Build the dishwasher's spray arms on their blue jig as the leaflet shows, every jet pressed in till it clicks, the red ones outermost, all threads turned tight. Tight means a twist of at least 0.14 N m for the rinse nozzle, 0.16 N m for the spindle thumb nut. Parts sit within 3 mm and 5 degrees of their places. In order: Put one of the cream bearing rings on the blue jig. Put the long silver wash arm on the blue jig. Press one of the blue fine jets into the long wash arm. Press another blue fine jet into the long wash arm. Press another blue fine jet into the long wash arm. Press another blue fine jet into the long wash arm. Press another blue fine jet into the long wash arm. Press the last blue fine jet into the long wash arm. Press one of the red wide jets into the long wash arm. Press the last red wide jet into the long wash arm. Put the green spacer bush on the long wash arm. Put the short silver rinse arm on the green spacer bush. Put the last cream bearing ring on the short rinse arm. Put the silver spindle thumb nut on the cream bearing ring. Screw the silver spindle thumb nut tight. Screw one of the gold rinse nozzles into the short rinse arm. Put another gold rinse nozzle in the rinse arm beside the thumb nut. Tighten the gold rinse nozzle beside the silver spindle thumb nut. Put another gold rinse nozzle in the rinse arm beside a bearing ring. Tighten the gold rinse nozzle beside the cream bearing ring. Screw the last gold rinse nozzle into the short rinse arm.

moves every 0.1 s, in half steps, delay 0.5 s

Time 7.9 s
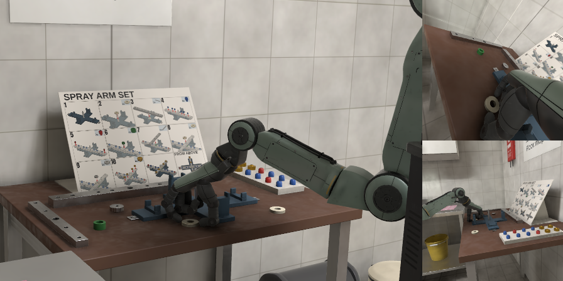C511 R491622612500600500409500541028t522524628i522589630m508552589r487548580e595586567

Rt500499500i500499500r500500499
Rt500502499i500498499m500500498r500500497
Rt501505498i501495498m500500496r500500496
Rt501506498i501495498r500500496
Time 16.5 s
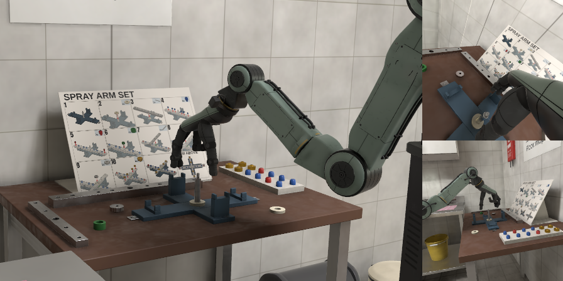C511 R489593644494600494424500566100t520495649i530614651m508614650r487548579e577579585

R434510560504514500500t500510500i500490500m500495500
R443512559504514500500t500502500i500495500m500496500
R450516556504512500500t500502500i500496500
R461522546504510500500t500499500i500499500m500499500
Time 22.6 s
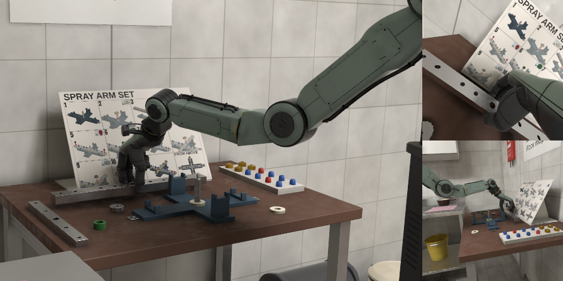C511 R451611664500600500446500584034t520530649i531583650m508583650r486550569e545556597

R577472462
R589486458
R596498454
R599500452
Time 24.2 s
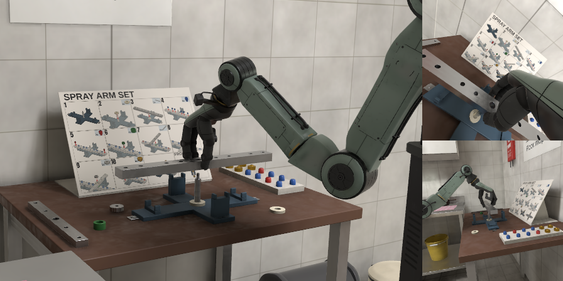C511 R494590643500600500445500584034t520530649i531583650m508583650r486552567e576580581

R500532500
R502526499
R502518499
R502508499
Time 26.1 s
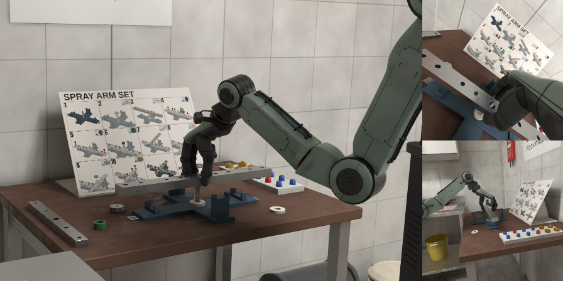C511 R495600643500600500445500584034t520530648i531583650m508583650r486552567e580582578

R500522500
R500516500
R502516499
R502514499
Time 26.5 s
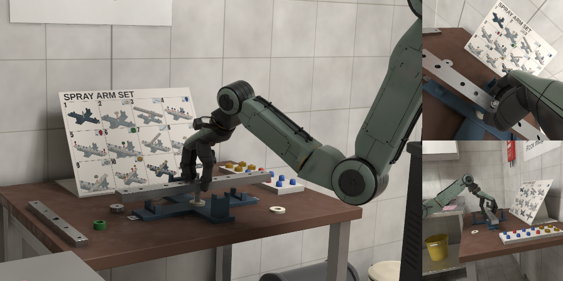C511 R495605643500600500445500584034t520530648i531583650m508583650r486552567e581582578

R502508499
hold
hold
R500504500t501517496i499491498m500491497
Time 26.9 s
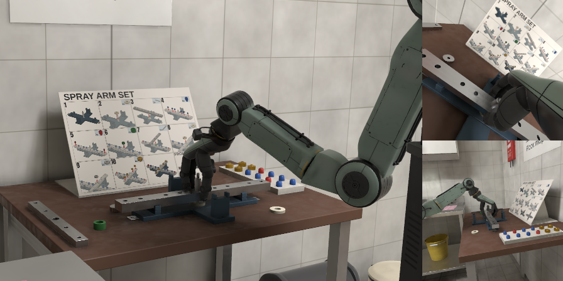C511 R494611643500600500445500584034t520530649i531583650m508583650r486552567e582583577

Rt500499500i500499500m500499500
Ri500501500m500501500
Ri500501500
Rt500501500i500501500m500501500
Rt500499500i500501500m500501500
Rt500496500i500505500m500505500r500500501
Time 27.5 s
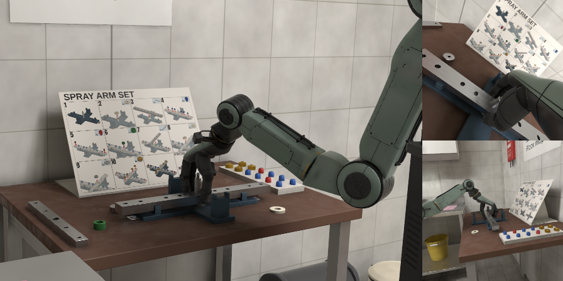C511 R495612643500600500445500584034t520530649i531583650m508583650r486552567e583583576

Rt500492500i500508500m500508500r500498506
Rt500494500i500506500m500505500
Rt500497500i500501500m500501500r500499506
R500498500r500499506
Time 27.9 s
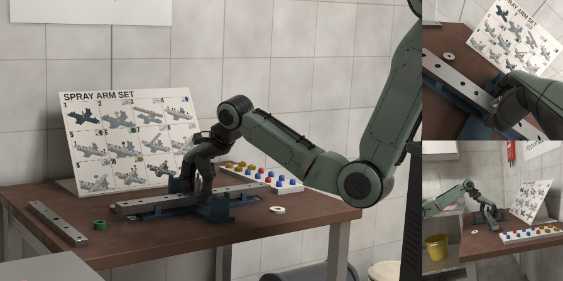C511 R495612643500600500445500584039t520528649i531585650m508585650r486552567e583583576

Rr500499506
hold
Rt500501500
R500488500
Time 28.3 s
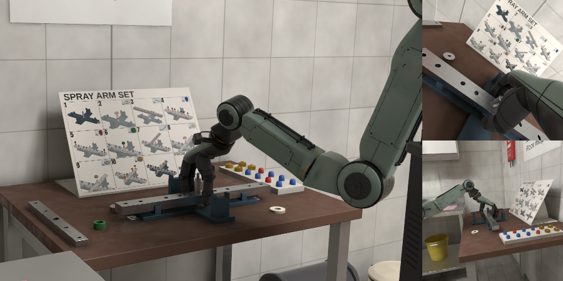C511 R495613643500600500445500584052t520521649i531592650m508592650r486550573e583583576

R500468500
R500456500
R500456500
R500468500
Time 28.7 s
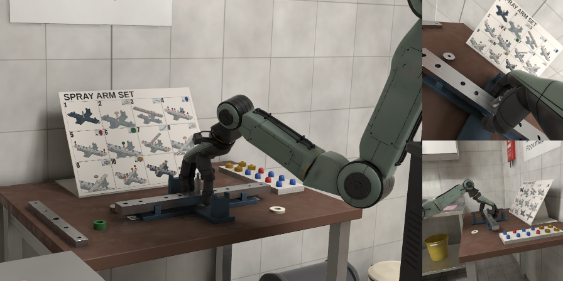C511 R495612643500600500445500584051t520521649i531591650m508591650r486549579e583583576

hold
R500498500
hold
hold
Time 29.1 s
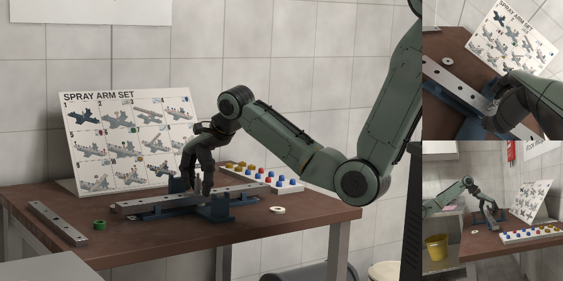C511 R495605643500600500445500584050t520522649i531591650m508591650r486549579e582582577

Rt500499500i500502500m500499499
Rt500492502i498510502m499488494
Rt500480502i495521502m498473476
Rt500472499i494528499m499466455
Rt500475497i493520497m501476450
Ri493512496m501490471
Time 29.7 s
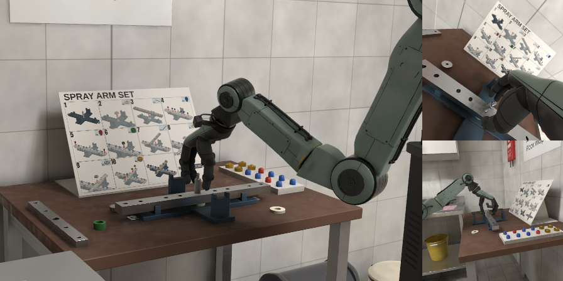C511 R495602643500600500445500584050t520522649i531591650m508591650r486549579e580582578

Rm501497490
Rm500500495
hold
R508500507500498500500t500503501i500497500
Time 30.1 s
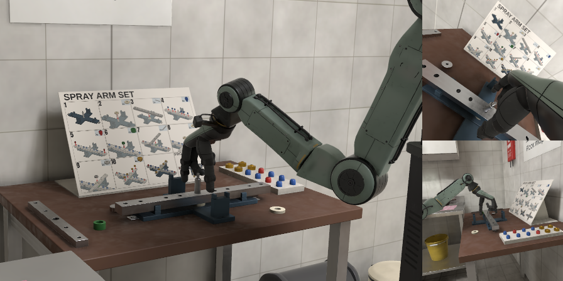C511 R495603643500600500445500584071t520498650i525618651m507557613r486549579e580582578

R524500519500492500500t500506501i500494500
R544498536500484500500t500509501i500492500
R562498553500476500500t500510500i500493499
R574500563500472500500t500510500i500493499
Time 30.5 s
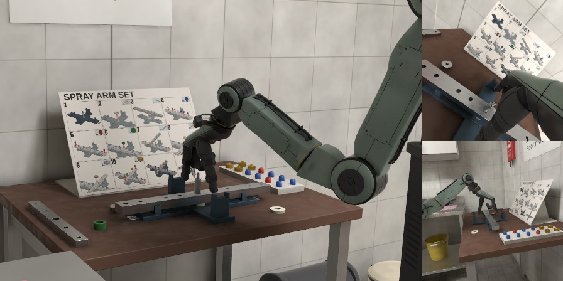C511 R495603643500600500445500584080t519487648i520621650m508552591r486549579e580582578

R577500565498472501500t500510500i500492500
R578500567498472501500t500510500i500491496
R578500567500470500500t500510496i500490490
R580500566502470499500t500511489i501490485
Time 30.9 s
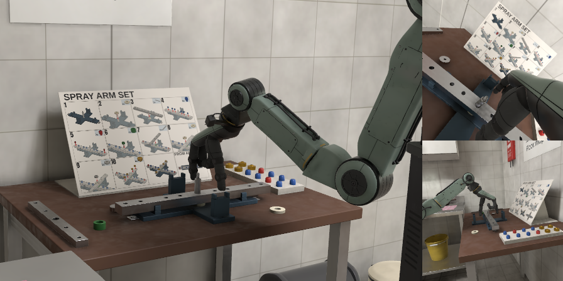C511 R501602649500600500438500579068t520495649i520612650m508552590r486549579e583582579

R581500568500470500500t501510484i502491485
R578498567500470500500i502491491
R578500567500472500500t502506490i502491496
R577500565500472500500t501508495i501491499
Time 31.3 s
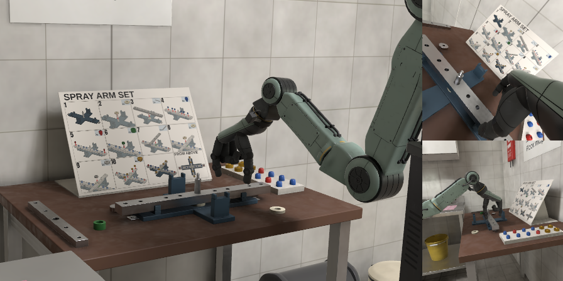C511 R518602663500600500422500563049t520508649i520600648m508552590r486549579e590583585

R574500563499472498500t501510497
R557504549501478497500t500509499i500496500
R535514529502488499500
R515514512500496500500t500501500i500499500
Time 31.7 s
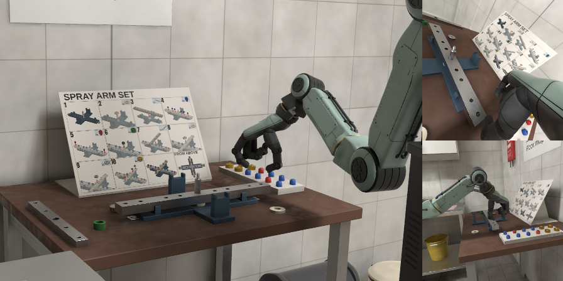C511 R536602678499600500410499543030t521520633i522587631m508552590r486549579e594580595

R504506503t500501500
Rt500498500i500499500
Rt501502498i501495498m500500498r500500499
Rt501500500i500499500m500501500r500500501
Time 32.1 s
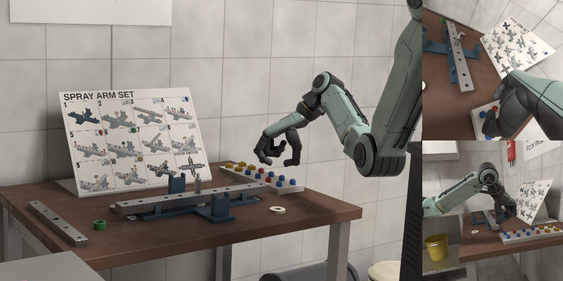C511 R550603690500600500403500526015t522531629i523579631m508552589r486549579e598575608

Rt500502500i500501500m500500501
R500500500
hold
hold
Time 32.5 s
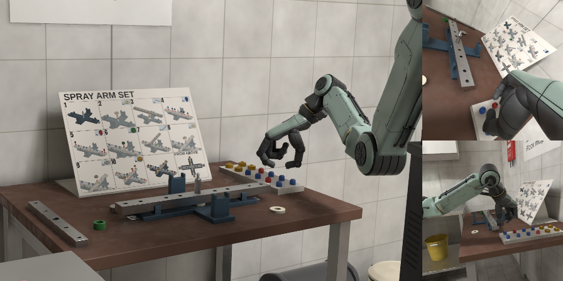C511 R551605691500600500403500525014t522532629i523578631m508552589r486549579e599574609

hold
R500518500
R499536498
R499544498502498499500
R499542498
R499538498500500500500
R500530500
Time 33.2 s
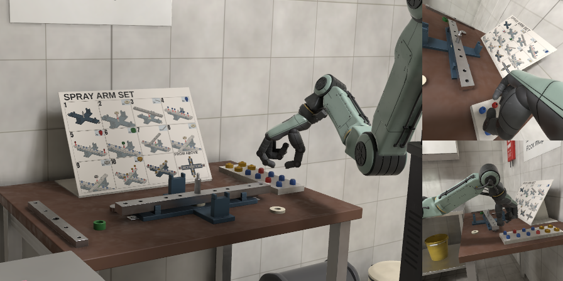C511 R551605691500600500403500525012t522534628i523578630m508552590r486549580e599575609

R500514500
R500504500
hold
hold
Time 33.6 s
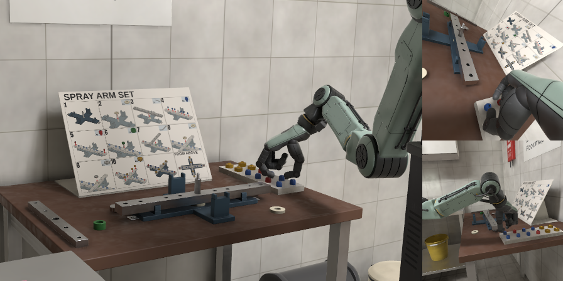C511 R551614691500600500403500524012t522534628i523578630m508552590r486549580e599576606

hold
hold
hold
R498500501
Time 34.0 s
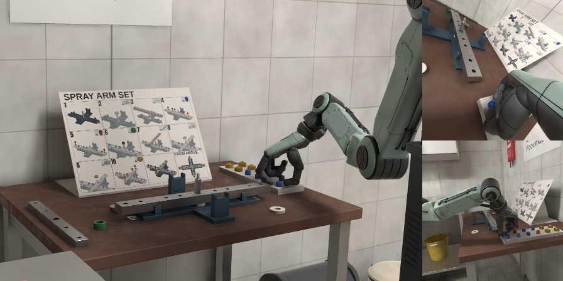C511 R551618691500600500403500524012t522534628i523578630m508552590r486549580e599576606

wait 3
Rt500503500i500497500
Rt500504500i500495500
Rt500504500
Rt500503500i501495500
Ri501495500
Rt500497500i501495500
Rt500501499i500498498m500500499r500500499
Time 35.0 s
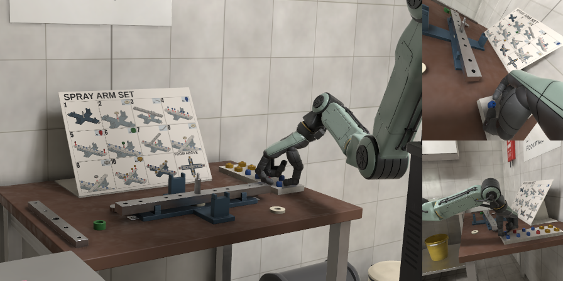C511 R551618691500600500403500524012t522535628i523578630m508552590r486549580e599576606

Rt501506497i501495497m500500496r500500496
Rt501511496i501493496
Rt501509496m500500496r500500496
Rt501510496i501491496m500500496r500500497
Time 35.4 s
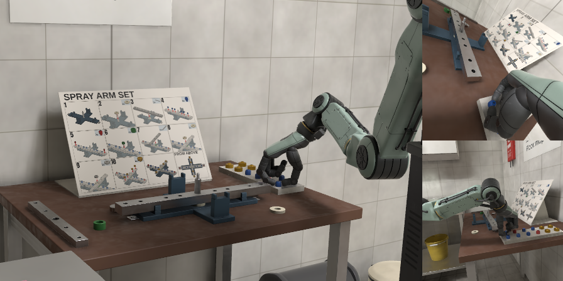C511 R551618691500600500403500524005t522538629i524572631m508552590r486549580e599576606

Rm500500496r500500497
Rm500500496r500501497
Rm500500496r500501497
hold
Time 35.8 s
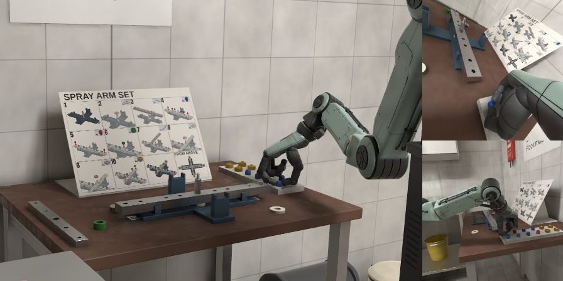C511 R551618691500600500403500524004t522539628i525571630m508552586r486549577e599576606

R500494500m500500497r500501497
R500482500
R500468500m500501498r500501497
R500458500
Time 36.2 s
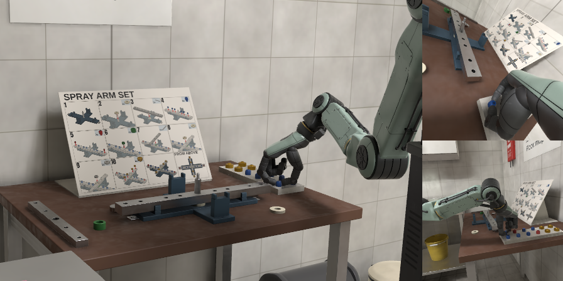C511 R551618691500600500403500524003t522539628i524571630m508552582r486549573e599576606

R488450495500502500500
R467444485500506500500
R441454474500510500500
R419476466499514498500
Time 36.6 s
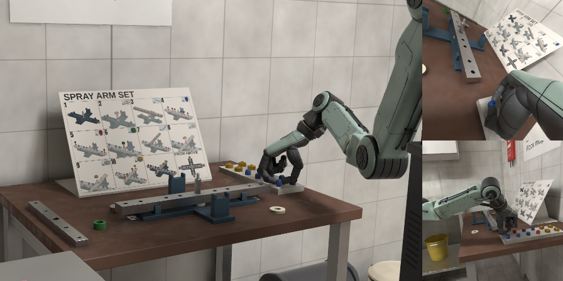C511 R551616691500600500403500524003t522539628i524571630m508552578r486551569e599576606

R407490461497516499500
R403492461500518500500
R403492458501518502500
R406492455501518502500
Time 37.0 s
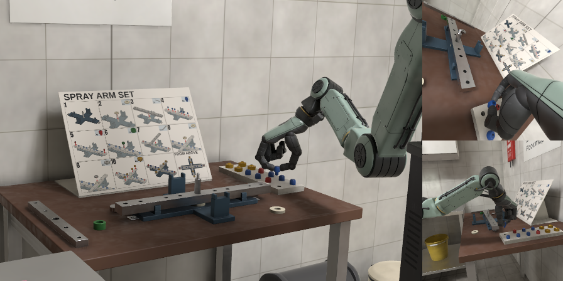C511 R548605690500600501404500527004t522540628i524571630m508553577r486551568e597575607

R410492453501518502500
R410492450501518502500
R412492445500518500500
R416490440500518500500
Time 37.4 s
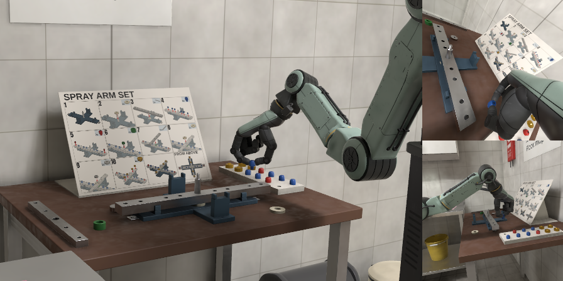C511 R528601682501600500408501538004t522540628i524571630m508553577r486551568e590576602

R421490435501518502500
R423492432501518502500
R426494428501516502500
R430492424501516502500
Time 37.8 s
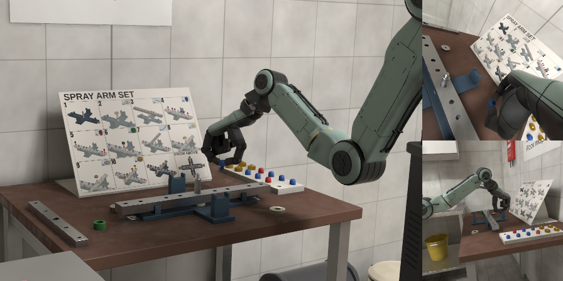C511 R508600671500600500414500551004t522540628i524571630m508553577r486551568e582577597

R433492420500518500500
R435492419500518500500
R437492418500516500500
R437490418500516500500
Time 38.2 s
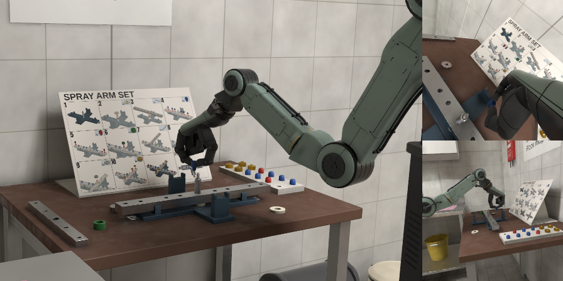C511 R490598657500600500422500563004t522540628i524571630m508553577r486551568e574577590

R443504426500514500500
R455524440498512501500
R471540461498508501500
R487542484
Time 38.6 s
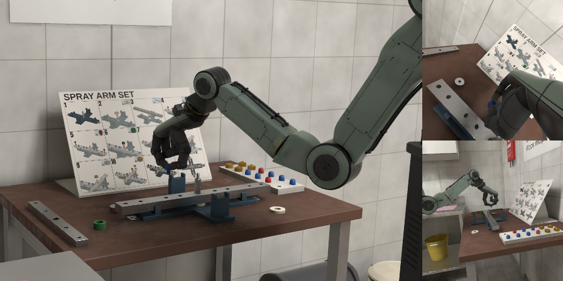C511 R475596640500600500431500573004t522540628i524571630m508553577r486551568e567575583

R499532498t502509497m500501499r500501500
hold
hold
hold
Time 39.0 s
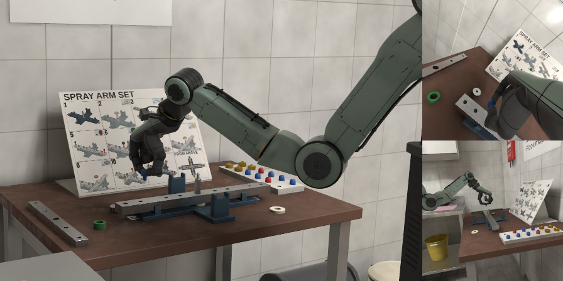C511 R462597624500600500440500580004t522540628i524571630m508553577r486551568e559573577

R500500500
hold
hold
hold
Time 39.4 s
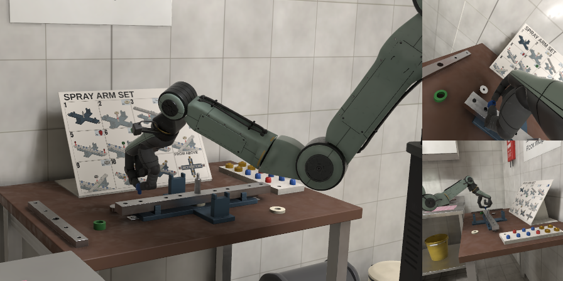C511 R461604622500600500441500581004t522540628i524571630m508554576r486552567e560574575

R504512500500502500500
R504524500
R504526500
R503522501
R500522500
R500518500
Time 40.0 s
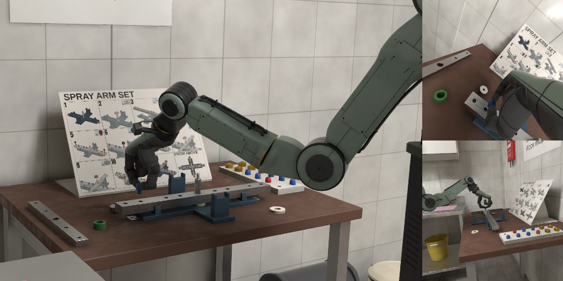C511 R461604622500600500441500581004t522540628i524571630m508554576r486552567e560574575

R500510500
hold
hold
R502508499t503514494i503486492
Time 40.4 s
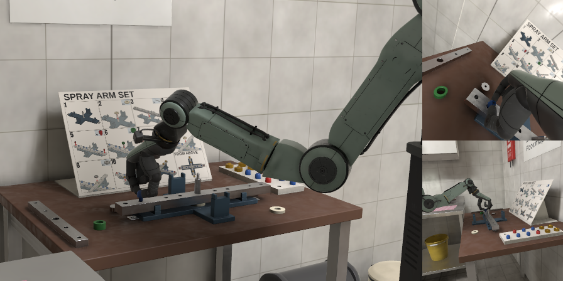C511 R461609622500600500442500581004t522540628i524571630m508554576r486552567e562575575

R502514499t503517492i503483490
R502518499t503518492
R502520499i501482490
R499520498
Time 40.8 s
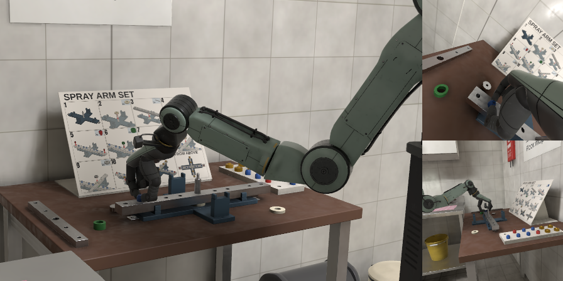C511 R461611622500600500442500581004t522540628i524571630m508554576r486552567e562575575

hold
R503510501
R504502500
R504496500
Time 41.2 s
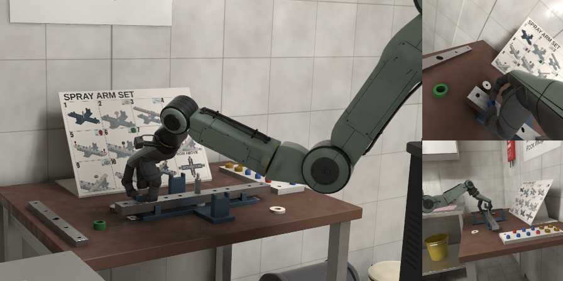C511 R461612622499600500442499581003t522540627i532570630m508554576r486552567e562575575

R502490499t507518492
R502490499
hold
R502496499
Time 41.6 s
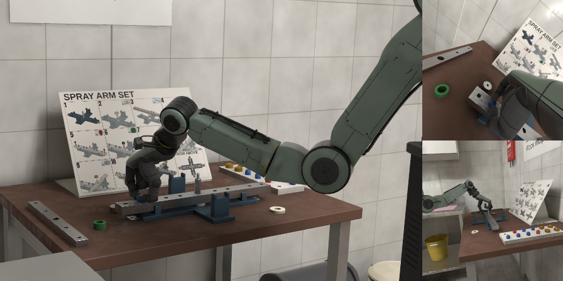C511 R461612622499600500441499581004t519540627i524571630m508554576r486552567e562575574

hold
hold
R502502499
R502506499
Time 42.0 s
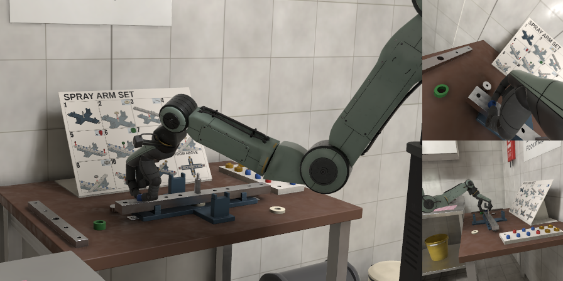C511 R461611622500600500441500581003t520540628i524570631m508554576r486552567e562575575

hold
R502502499
hold
hold
Rt504509496i502491495
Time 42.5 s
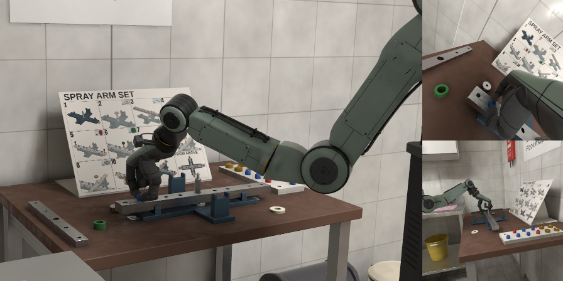C511 R461611622500600500441500581003t521540628i524570631m508554576r486552567e562575575

Rt500499500i500499500
Ri500501500
Rt500499500
Ri500501500
Rt501499500
R500500500t500495500i499505499m500500501r500500501
Rt501492502i499507499m500499506r500498505
Rt501495500m500500507r500499506
Rt502500500i500502500m500500507r500499506
Rt501502500m500500507r500499506
Rm500499506r500498505
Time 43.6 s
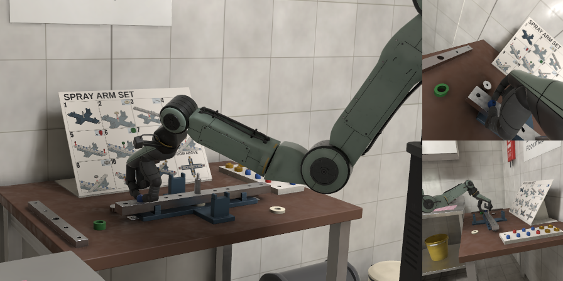C511 R461612622500600500442500581006t520538628i524573631m508554576r486552567e562575574

R500488500m500499504r500498504
R500466500m500499502
R504444503
R511428508500502500500
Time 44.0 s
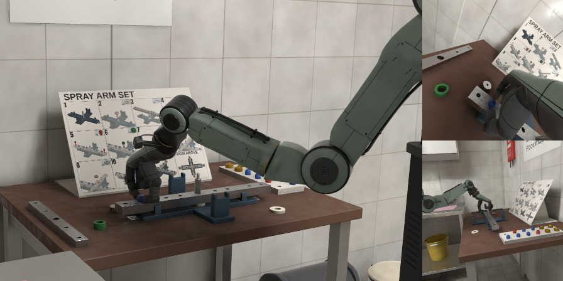C511 R461612622500600500442500581015t522533628i523579630m508554583r486551574e562575574

R530434523499506498500
R556460543499512498500
R577484557502516499500
R585494564502516499500
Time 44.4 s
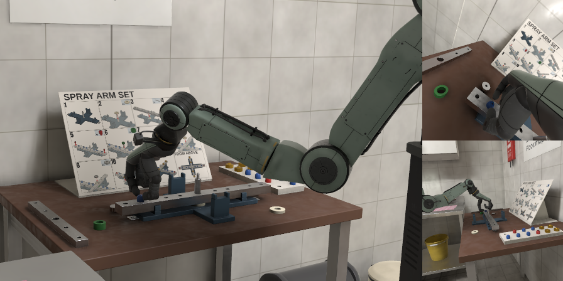C511 R461608622500600500442500581013t522534629i523579630m508553589r486548579e562575575

R588500564499516498500
R585502564499518498500
R585500564499518498500
R585500564501516497500
